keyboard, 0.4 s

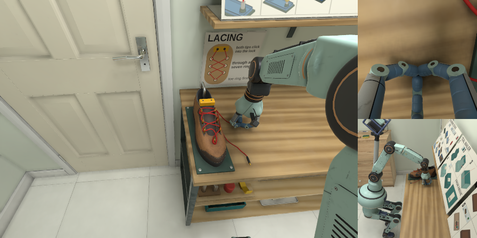R 250 482 434, 0 100 4, -80 -3 60, 3, tips 0 -6 135, 7 5 135, -13 7 133. Base. Head -5 46. Camera 1305, 0 72 70, 100 0 0

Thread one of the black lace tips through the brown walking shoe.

> z15 thumb 0 -12 2 index 9 6 3 middle -5 3 2
